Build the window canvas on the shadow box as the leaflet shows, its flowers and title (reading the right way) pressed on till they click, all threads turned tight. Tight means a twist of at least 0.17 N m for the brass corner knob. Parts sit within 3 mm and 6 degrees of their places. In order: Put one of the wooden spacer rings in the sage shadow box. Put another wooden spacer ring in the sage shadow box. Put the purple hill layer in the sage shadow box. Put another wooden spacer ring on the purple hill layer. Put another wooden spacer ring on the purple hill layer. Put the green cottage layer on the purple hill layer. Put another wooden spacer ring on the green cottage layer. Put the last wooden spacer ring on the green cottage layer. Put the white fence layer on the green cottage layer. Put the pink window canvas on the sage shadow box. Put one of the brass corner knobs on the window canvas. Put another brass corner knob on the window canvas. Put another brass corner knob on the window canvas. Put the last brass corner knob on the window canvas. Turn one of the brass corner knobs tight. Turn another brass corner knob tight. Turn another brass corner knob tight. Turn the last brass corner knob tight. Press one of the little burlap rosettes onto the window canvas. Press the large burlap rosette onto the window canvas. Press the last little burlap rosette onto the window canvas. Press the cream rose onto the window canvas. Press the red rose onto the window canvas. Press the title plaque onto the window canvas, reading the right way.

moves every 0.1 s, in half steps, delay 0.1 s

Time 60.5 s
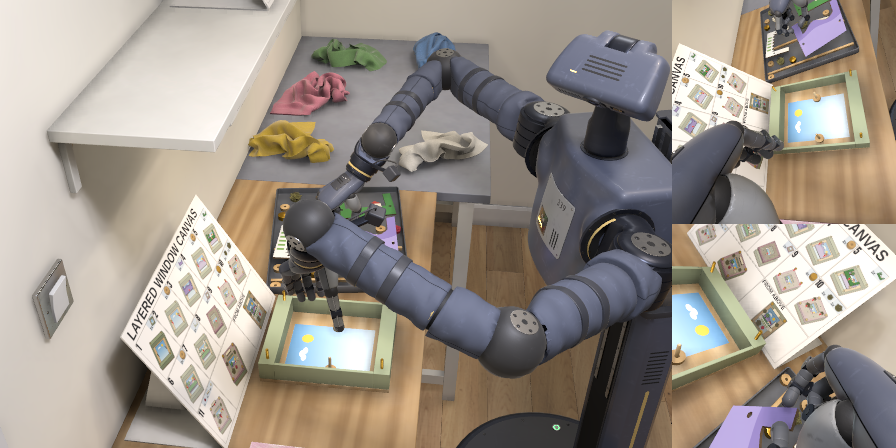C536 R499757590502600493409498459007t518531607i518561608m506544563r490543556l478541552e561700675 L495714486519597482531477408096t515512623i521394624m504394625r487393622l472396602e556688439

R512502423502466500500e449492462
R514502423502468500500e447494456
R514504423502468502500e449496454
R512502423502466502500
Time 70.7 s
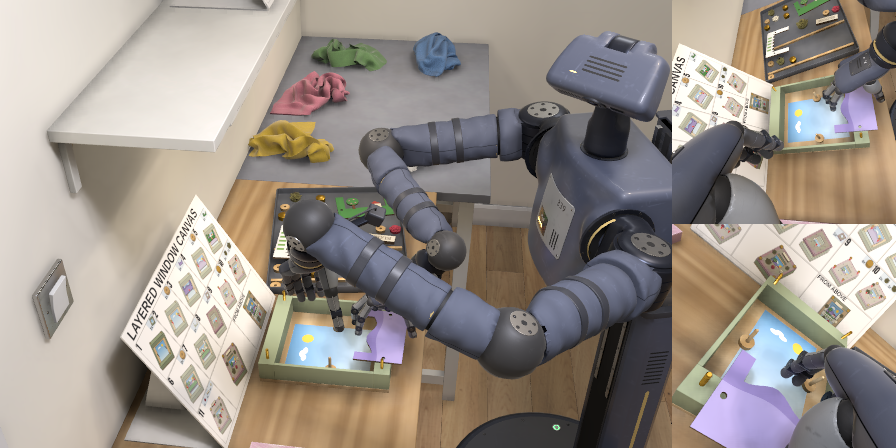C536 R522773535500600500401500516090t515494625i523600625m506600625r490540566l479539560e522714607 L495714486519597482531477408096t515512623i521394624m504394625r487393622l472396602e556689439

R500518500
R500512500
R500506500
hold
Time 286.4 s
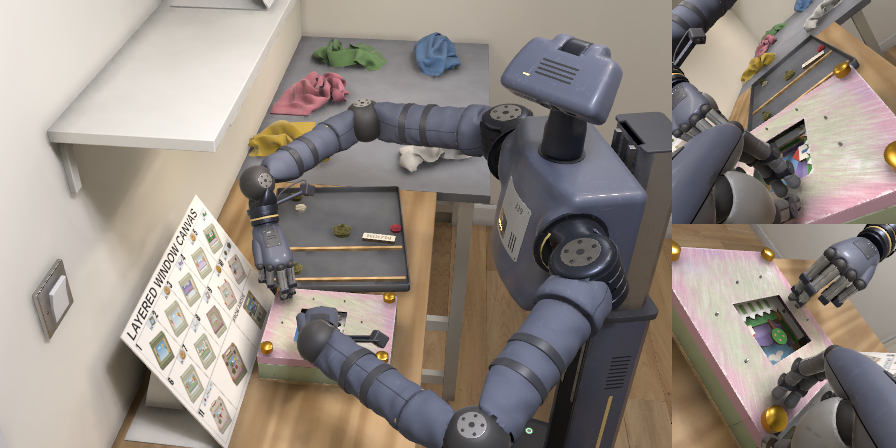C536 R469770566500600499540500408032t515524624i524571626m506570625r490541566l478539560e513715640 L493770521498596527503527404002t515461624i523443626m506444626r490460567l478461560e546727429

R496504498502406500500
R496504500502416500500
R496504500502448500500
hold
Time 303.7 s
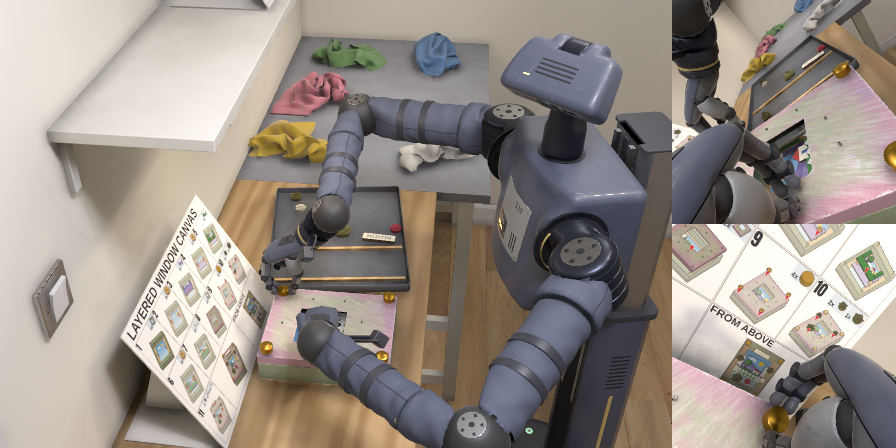C536 R469771565500600500403500524022t515527624i524564626m506564625r490543556l478542551e510709637 L493770521498596527502527404003t515461624i523443626m506444626r490460567l478461560e546726429

R496502502500414500500t500496500i500506500m500506500r500498503l501498502e534482561
R496502500500408500500t500498500m500504500r501497504l501498505
R498502500500414500500r500500505l500499504
R498502500500422498500r500500503l500499503
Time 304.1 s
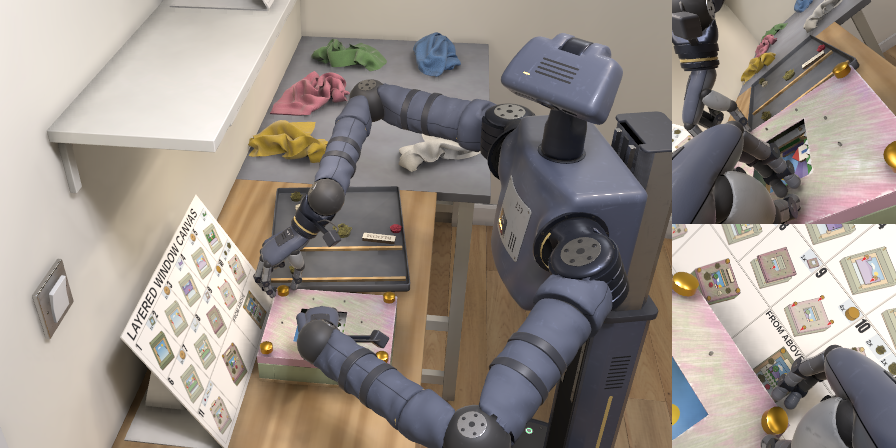C536 R469771565500600501407500463032t515523624i524570626m506570625r490540560l479540554e516706648 L493770521498596527503527404002t515461624i523443626m506444626r490460567l478461560e546727429

R496502500498430500500r500500502l500500502
R494502500498438500500r500500502
R496504500500444500500r500500502l500500502
R496502500500446500500r500500502
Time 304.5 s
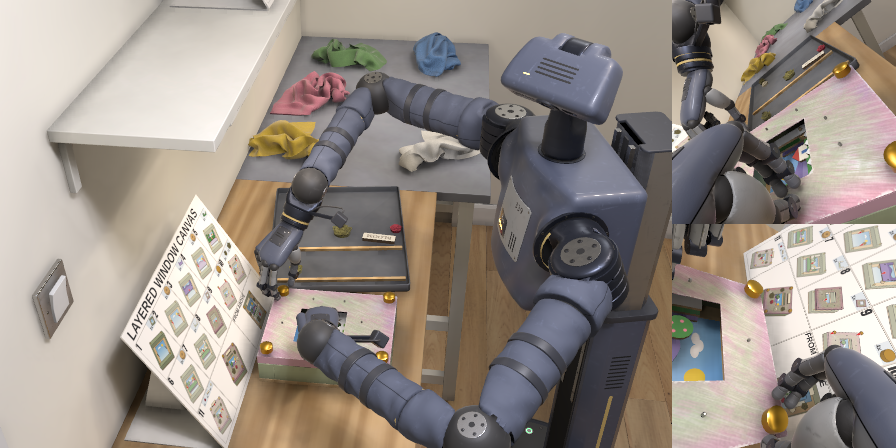C536 R469770566500600500436500424032t515523624i524571626m506570625r490541563l478540557e520704653 L493770521498596527503527404003t515461624i523443626m506444626r490460567l478461560e546727429

R496502500500448498500r500500502l500500502
R496502500500446498500r500500502
R496504498500442500500l501500501
R496504498498438500500r500499501e486524479
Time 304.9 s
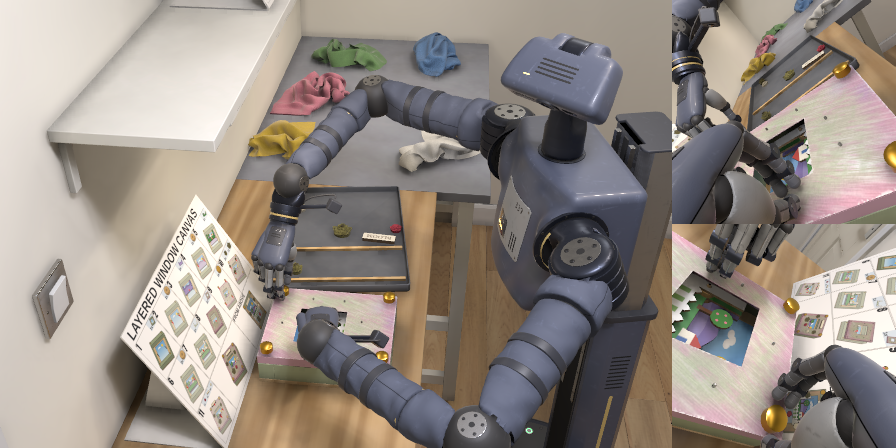C536 R469770566500600501470501405032t515523624i524571626m506570625r490541565l478539559e519705652 L493770521498596527503527404002t515461624i523443626m506444626r490460567l478461560e546727429

R496502498500430500500 Le500504502
R496502500500422500500
R496502498500416500500
R498504498500414498500
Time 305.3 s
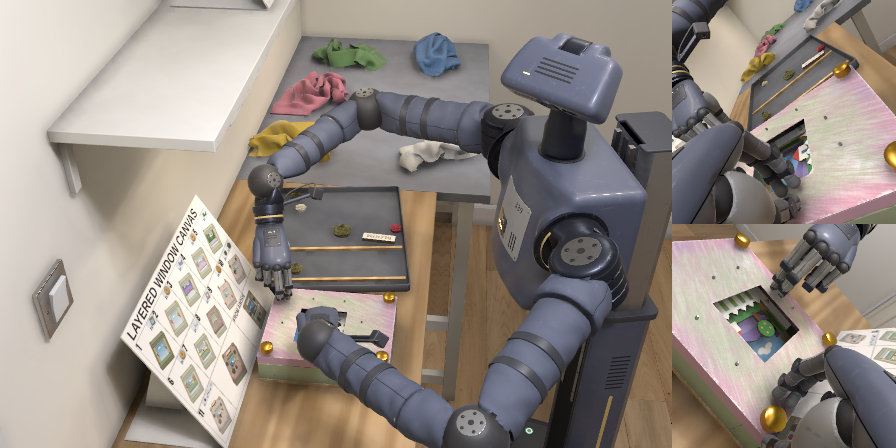C536 R469771566500600500522500402032t515523624i524571626m506570625r490540566l479539559e515710646 L493770521498596527502527404003t515461624i523443626m506444626r490460567l478461560e546726429

R496504498502410500500e464508419
R496504500502410500500
R496504500502414500500
R496506500502424500500e476492422
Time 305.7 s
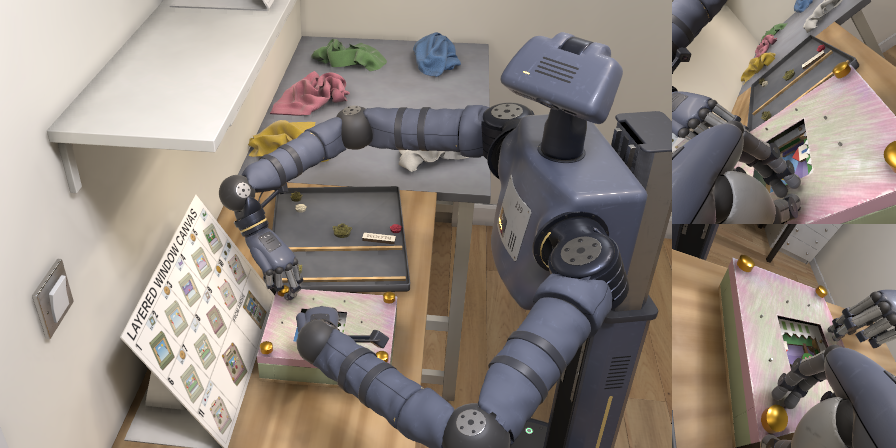C536 R469771565500600499577500436032t515523624i524571626m506570625r490540566l479539559e508713630 L493770521498596527502527404002t515461624i523443626m506444626r490460567l478461560e546725429

R496504500502452500500
R496502500502482500500 Lt499523504
hold
hold
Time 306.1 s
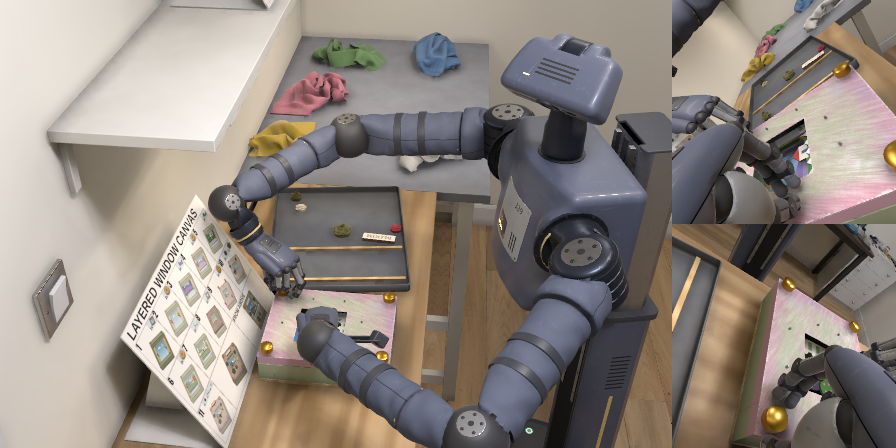C536 R469771565500600499592500460032t515523624i524571626m506570625r490540566l479539559e504712619 L493770521498596527502527404002t515461624i523443626m506444626r490460567l478461560e546726429

Lt499523503
Re502514500
Re504526500
Re504532498
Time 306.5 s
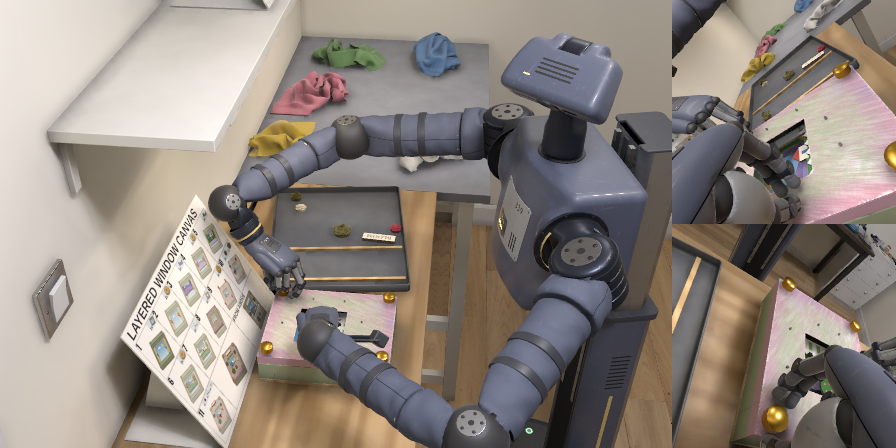C536 R469771565500600500592500460032t515523624i524571626m506570625r490540566l479539559e505713619 L493770521498596527502527404002t515461624i523443626m506444626r490460567l478461560e546726429

Re502528496
Re504528496
hold
hold
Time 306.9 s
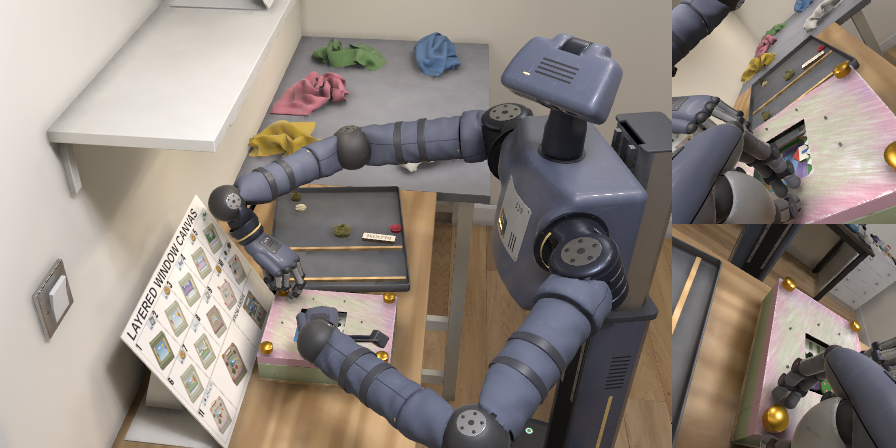C536 R469771565500600500592500460032t515523624i524571626m506570625r490540566l479539559e506719619 L493770521498596527502527404003t515461624i523443626m506444626r490460567l478461560e546726429

Rt500501500i500498500m500499500 Lt498523503
Rt500505500i500494500m500495500
Rt500505500i500494500
Rt500505500i500493500m500495500
Rt500504500m500495500
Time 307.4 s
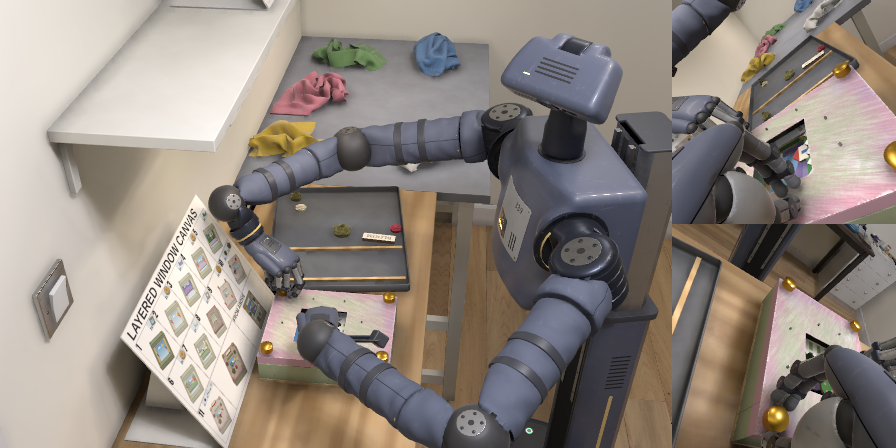C536 R469771565500600500592500460024t515527624i524566626m506566625r490540566l479539559e506719619 L493770521498596527502527404003t515461624i523443626m506444626r490460567l478461560e546726429

R496502498500502500500t500501500i500498500m500499500
Rt500505499i499497499m500499499r500500499
R496504500500504500500t501509497i499495498m500498498r500500497l500500497
R496504500500510500500t501511497i499494498m500496498
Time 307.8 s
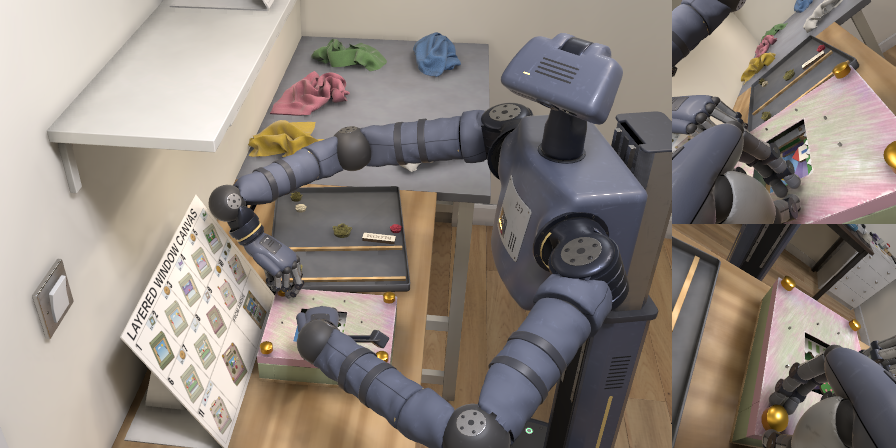C536 R469771565500600500591500459021t515528625i524563626m506564625r490540566l479539559e506719619 L493770521498596527502527404003t515462624i523443626m506444626r490460567l478461560e546726429

R496502500500538500500r500500497l501500497
R496502500500568498500t501511497i499493498m500495499r500500497l501501498
R496502500500586498500l501501498e530514580
R496502500500592500500t502511497r500500497l500500498
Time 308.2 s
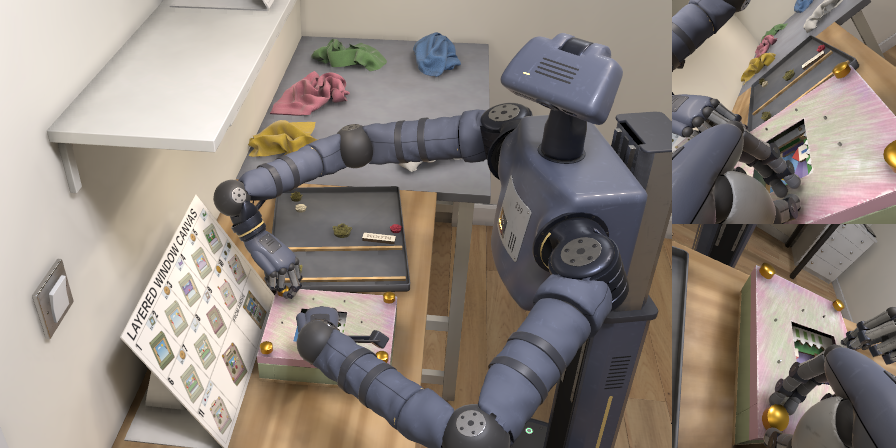C536 R469771565500600500577500436018t514530624i524563626m507563624r490540562l479540556e508721626 L493770521498596527502527404003t515461624i523443626m506444626r490460567l478461560e546726429

R496502500498594500500l500500498
R496502500498592500500t503511497r500501497l500500498e542500579
R496502500500588500500
R496502498500584500500r500501498l500501498
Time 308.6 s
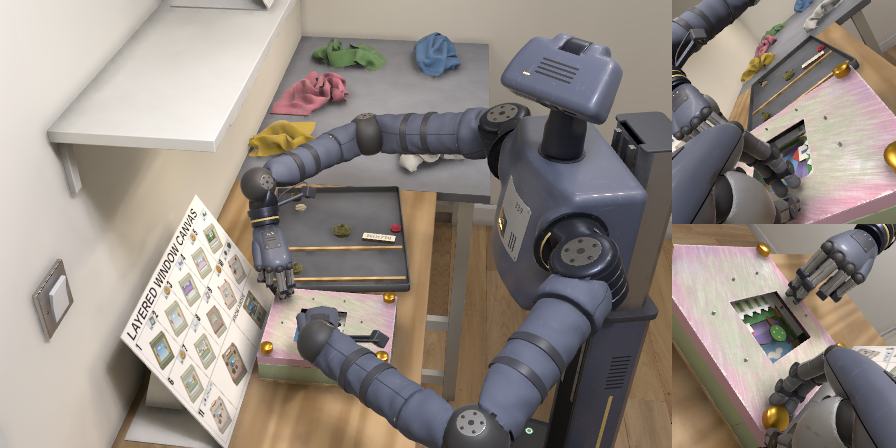C536 R469771566500600500520500402018t514530624i524563626m507562625r490540559l479540553e516723643 L493770522498596527502527404003t515462624i523443626m506444626r490460567l478461560e546726429

R496502498498580500500
R496502498498574500500 Lt499522504
R496502498500568500500r499501499l500501499
R496502498500564500500
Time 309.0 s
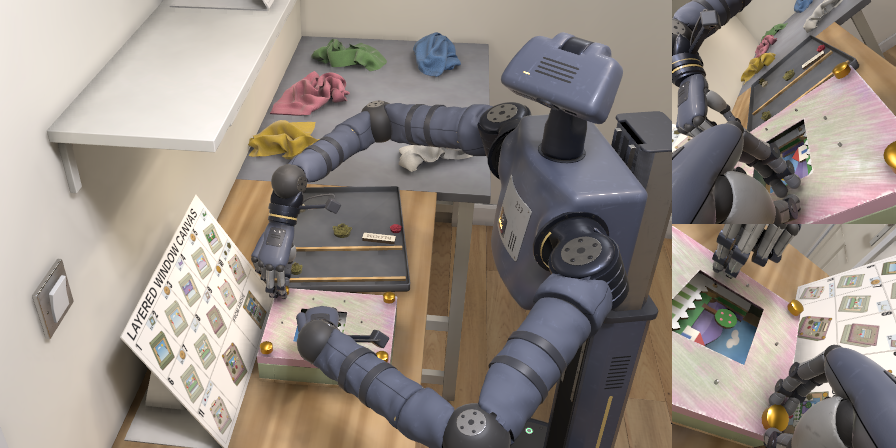C536 R469771566500600500463500407018t515529624i524562626m507562625r490541557l478541551e522721653 L493770522498596527502527404003t515462624i523443626m506444626r490460567l478461560e546726429

R496502498500566500500 Lt499522503
R496502498500570498500r500502499e494502494
R496502498500576498500
R496502498500584500500
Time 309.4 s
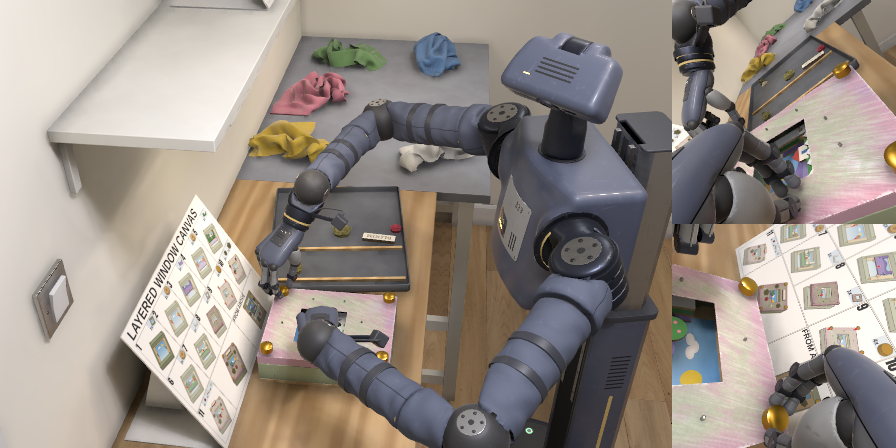C536 R469771566500600500424500435018t515529624i524562626m507562625r490542556l478542551e523721654 L493770521498596527502527404003t515462624i523443626m506444626r490460567l478461560e546726429

R496502498500592500500
R496502498500594498500
R496502498502590498500e465520433
R496502498502580498500 Lt499521504
